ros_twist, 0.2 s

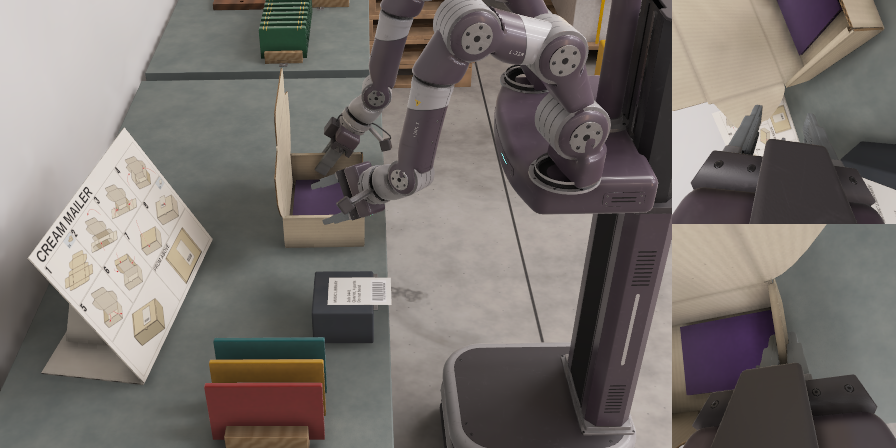R 522 -151 45, 56 0 -83, 0 -100 -1, 13. L 503 162 158, 69 -45 -56, -30 53 -80, 60. Base. Camera 439 1548 1103, 3 -81 -58, -100 -1 -3

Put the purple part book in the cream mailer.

right_twist: {linear: {x: 0.000, y: 0.002, z: 0.001}, angular: {x: 0.00, y: 0.00, z: 0.00}}
right_gripper: {position: 0.000}
left_twist: {linear: {x: 0.004, y: 0.276, z: -0.001}, angular: {x: -0.90, y: 0.23, z: 0.77}}
left_gripper: {position: 0.055}
cmd_vel: {linear: {x: 0.000, y: 0.000}, angular: {z: 0.00}}
